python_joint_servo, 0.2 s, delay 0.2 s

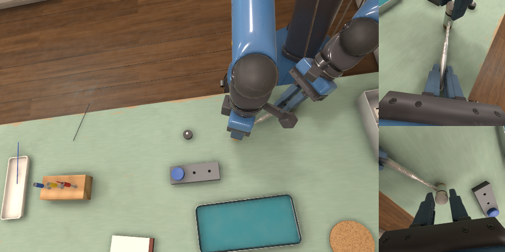R joints -30 32 50 -7 -77 106, 567 34 913, 12 -6 -99, 96 26 10, 32. L joints -11 -16 90 24 -31 147, 450 96 871, 64 -34 -69, -48 -88 -1, 14. Torso joints 845. Camera 762 140 1572, -20 -30 -93, -53 84 -16
right.servo_j([-0.519, 0.552, 0.864, -0.117, -1.344, 1.854])
right.gripper.move(0.032)
left.servo_j([-0.195, -0.276, 1.564, 0.415, -0.540, 2.563])
left.gripper.move(0.014)
torso.move(0.845)

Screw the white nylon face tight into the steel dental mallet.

right.servo_j([-0.519, 0.553, 0.861, -0.116, -1.345, 0.900])
left.servo_j([-0.195, -0.276, 1.564, 0.413, -0.540, 2.564])
left.gripper.move(0.000)
